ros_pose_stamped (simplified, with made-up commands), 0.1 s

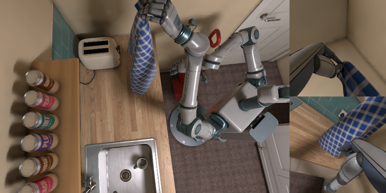R 416 120 452, 0 0 -100, 80 61 0, 93, tips 15 -10 122, 21 103 119, 4 105 123, -13 105 119, -28 101 98. L 604 235 911, 91 40 -14, -12 -6 -99, 0, tips 18 -49 120, 20 -62 122, 3 -47 122, -13 -52 119, -27 -54 107. Camera 313 505 1358, 16 -15 -98, -68 -74 0
right_pose: {position: {x: 0.4163, y: 0.1197, z: 0.4523}, orientation: {x: -0.444, y: -0.896, z: 0.000, w: 0.001}}
right_gripper: {position: 0.0931}
right_thumb: {thumb_x: 0.0148, thumb_y: -0.0097, thumb_z: 0.1220}
right_index: {index_x: 0.0213, index_y: 0.1034, index_z: 0.1191}
right_middle: {middle_x: 0.0039, middle_y: 0.1051, middle_z: 0.1229}
right_ring: {ring_x: -0.0126, ring_y: 0.1054, ring_z: 0.1195}
right_little: {little_x: -0.0284, little_y: 0.1015, little_z: 0.0984}
left_pose: {position: {x: 0.6044, y: 0.2347, z: 0.9114}, orientation: {x: -0.633, y: 0.409, z: -0.361, w: 0.549}}
left_gripper: {position: 0.0000}
left_thumb: {thumb_x: 0.0178, thumb_y: -0.0494, thumb_z: 0.1200}
left_index: {index_x: 0.0201, index_y: -0.0622, index_z: 0.1222}
left_middle: {middle_x: 0.0030, middle_y: -0.0472, middle_z: 0.1217}
left_ring: {ring_x: -0.0125, ring_y: -0.0523, ring_z: 0.1193}
left_little: {little_x: -0.0271, little_y: -0.0539, little_z: 0.1070}

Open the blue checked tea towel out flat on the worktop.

right_pose: {position: {x: 0.4157, y: 0.1192, z: 0.4525}, orientation: {x: -0.444, y: -0.896, z: 0.000, w: 0.001}}
left_pose: {position: {x: 0.6032, y: 0.2340, z: 0.9122}, orientation: {x: -0.632, y: 0.409, z: -0.361, w: 0.550}}
left_thumb: {thumb_x: 0.0202, thumb_y: -0.0738, thumb_z: 0.1041}
left_index: {index_x: 0.0201, index_y: -0.0461, index_z: 0.1173}
left_middle: {middle_x: 0.0048, middle_y: -0.0405, middle_z: 0.1176}
left_ring: {ring_x: -0.0125, ring_y: -0.0527, ring_z: 0.1193}
left_little: {little_x: -0.0271, little_y: -0.0540, little_z: 0.1074}
